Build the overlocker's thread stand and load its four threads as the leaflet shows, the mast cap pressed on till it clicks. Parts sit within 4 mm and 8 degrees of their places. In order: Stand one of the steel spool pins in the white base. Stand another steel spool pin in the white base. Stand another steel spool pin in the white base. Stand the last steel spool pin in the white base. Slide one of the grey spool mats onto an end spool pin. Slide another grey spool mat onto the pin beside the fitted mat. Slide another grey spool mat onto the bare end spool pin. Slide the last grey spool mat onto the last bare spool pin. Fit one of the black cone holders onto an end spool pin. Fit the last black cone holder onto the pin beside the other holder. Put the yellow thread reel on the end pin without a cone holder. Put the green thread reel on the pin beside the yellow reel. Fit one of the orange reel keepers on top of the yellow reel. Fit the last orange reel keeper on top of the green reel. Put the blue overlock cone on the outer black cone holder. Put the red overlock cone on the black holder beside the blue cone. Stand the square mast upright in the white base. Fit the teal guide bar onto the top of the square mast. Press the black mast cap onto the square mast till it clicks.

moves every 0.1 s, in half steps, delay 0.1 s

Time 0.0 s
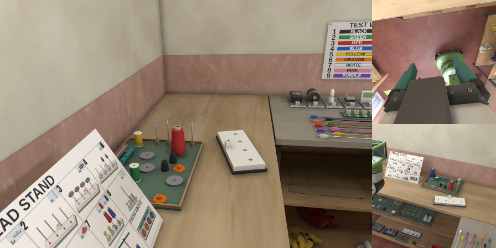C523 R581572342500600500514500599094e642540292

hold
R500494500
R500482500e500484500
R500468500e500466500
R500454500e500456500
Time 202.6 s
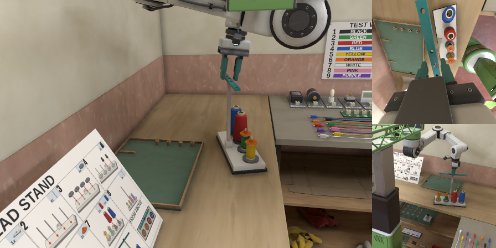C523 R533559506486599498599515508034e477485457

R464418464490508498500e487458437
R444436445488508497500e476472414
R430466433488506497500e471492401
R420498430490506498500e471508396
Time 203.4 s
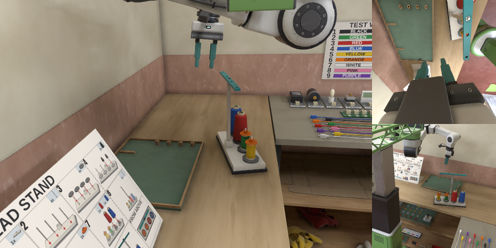C523 R508551485489598486599511497034e468487424

R442592487487508499500e488550488
R447590480487508499500e491546487
R448588470490506498500e492544474
R446584455492506498500
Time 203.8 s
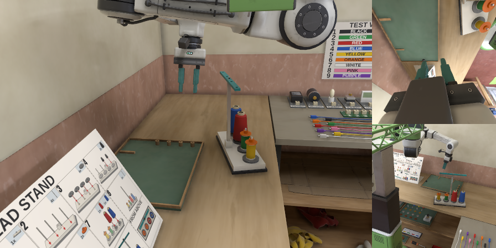C523 R496570482490597478599508491034e466498421

R446578445492506498500
R447574438492504498500
R447570434494504499500
R448568430494504499500e504520443
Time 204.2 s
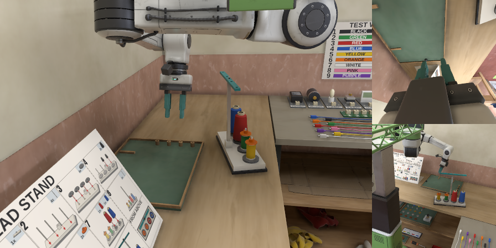C523 R484587470491596473599506487034e466506409

R447564427495504497500
R447564427495504497500
R450564426494504499500
R451564429494504499500
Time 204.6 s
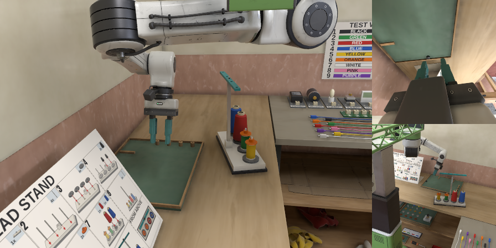C523 R473601455492595469599503484034e467511398

R454564433494504499500e510522465
R459560441494504499500
R466554449494504499500
R474546460494504499500
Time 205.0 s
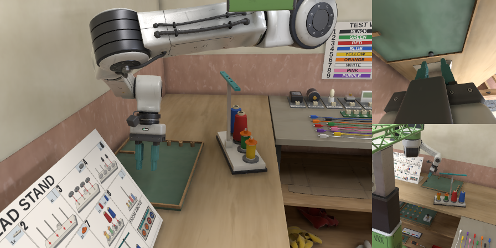C523 R465613443491593465598502481034e469515392

R480540471494504499500
R488530483
R495522491
R497510497
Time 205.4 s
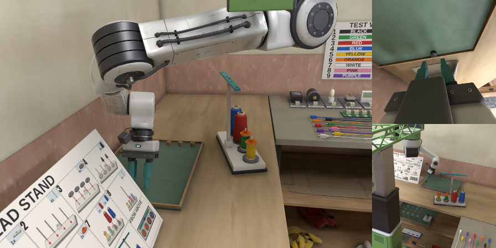C523 R460622436491592462598500479034e470520391

hold
R500500500
hold
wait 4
R501508498
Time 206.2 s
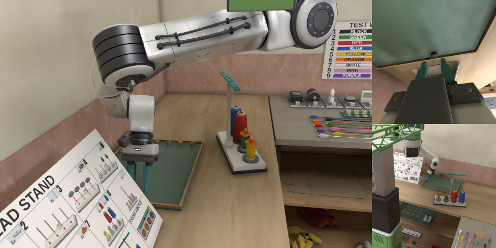C523 R460623435491592462598501479034e470520391

R503518497
R503530497
R502534496e500518509
R501528498
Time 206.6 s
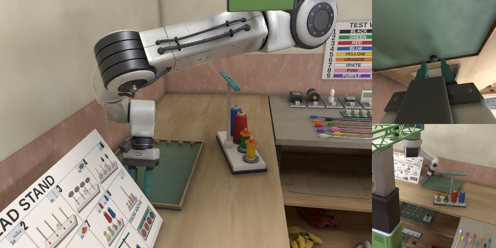C523 R461627435491592462598500479034e470523391

R500518500
hold
R500502500
hold
hold
R500502500500500500466
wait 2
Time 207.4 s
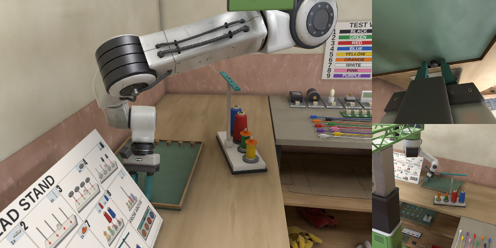C523 R461631435491592462598500479034e470525392

hold
hold
hold
hold
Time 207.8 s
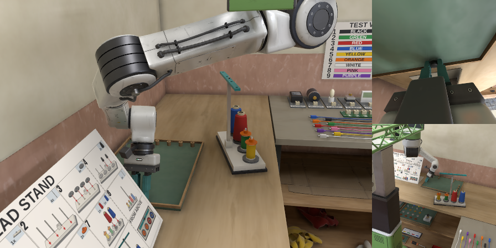C523 R461631435492592462598500479019e470525393

hold
R500494500
R500482500
R506464511500498500500
R516444532500494500500
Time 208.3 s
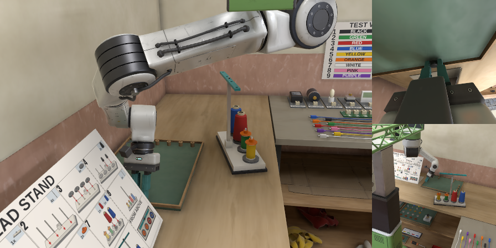C523 R461629435491592462598500479019e470524392

R526434554500492500500
R534430569500492500500e485472546
R539432577498494499500e484472554
R539434582498496499500e485474566
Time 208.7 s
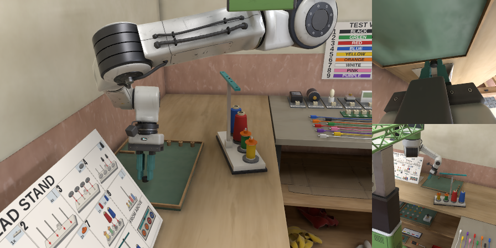C523 R466615447493592462599501484019e467517400

R541436583501496498500e490482566
R541438583500494500500e491482567
R543438579500494500500e494480570
R546436578500494500500e496478566
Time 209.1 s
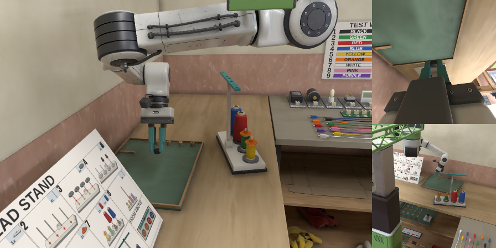C523 R475602464494592462599501487019e465513414

R548432573500494500500e499476565
R551428567500494500500e501474560
R555422558501492498500
R559420549499492497500
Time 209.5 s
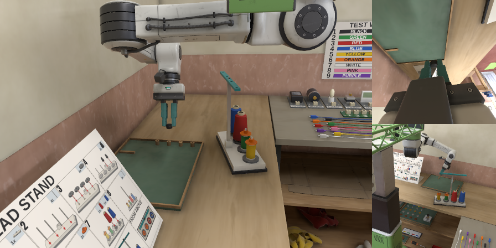C523 R485587479496592462600501492019e466508427

R563418535498492499500e507462543
R564412523500492500500e508454535
R568412514500494500500e512438532
R572416516500494500500e518424537
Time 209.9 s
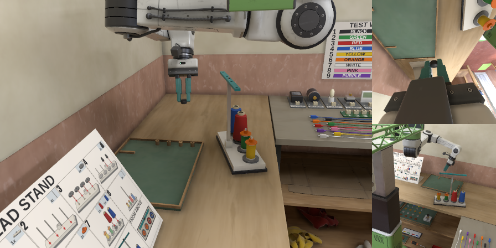C523 R498569486499592461600500497019e467498435

R579428525500492500500e523436550
R582438538499492497500
R582456551499492497500
R577476562500494500500
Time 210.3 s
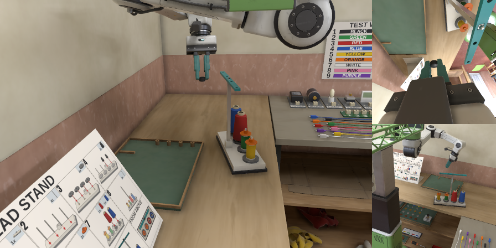C523 R515555492501592461600500502019e472489447

R570492563500494500500e533500581
R559500558e533504572
R548504549500496500500e527506556
R537508539500496500500e523510546
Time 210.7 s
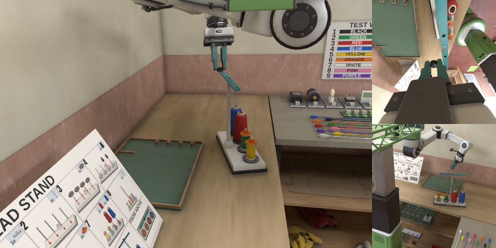C523 R528553504502592461600500506019e479489463

R525510527e515508529
R515512516503498499500
R508508506
hold
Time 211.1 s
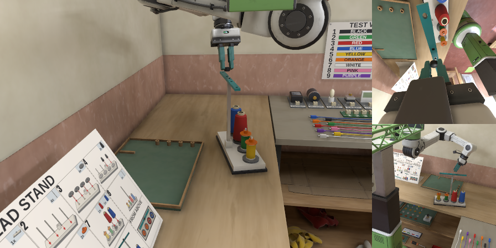C523 R533555509503592461600500508019e481491467

R500500500
hold
hold
R500500500
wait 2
R502502490
R504506482
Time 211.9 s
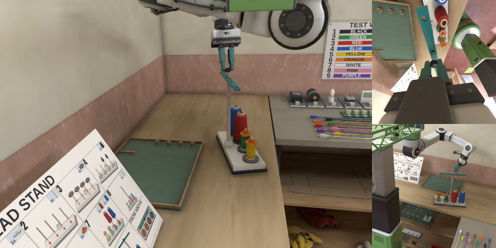C523 R533556509503592462600500508019e481491467

R503512479
R503516484
R502518490
R502516496
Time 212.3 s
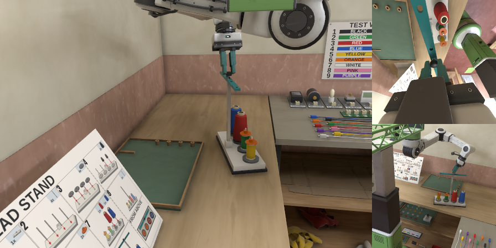C523 R534559506503592462600500508019e480493465

R500514500
R501512498
R501510498
R501514498
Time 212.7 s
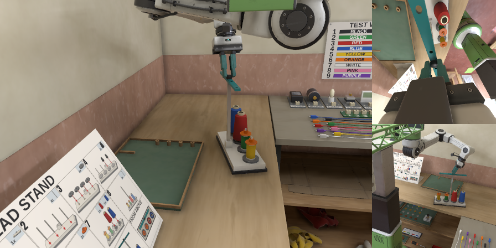C523 R534561505503592461600500508019e480494465

hold
hold
R498512499500500500500
hold
hold
